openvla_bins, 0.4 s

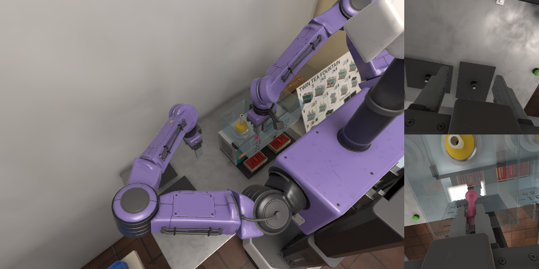R 217 -21 836, 13 54 83, 80 -55 23, 15. L -35 53 885, 12 54 83, 59 64 -50, 70. Base. Camera 1004, -13 -54 -83

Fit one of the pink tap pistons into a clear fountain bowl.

128 131 133 128 128 128 30 128 128 128 128 128 128 189 128 128 128
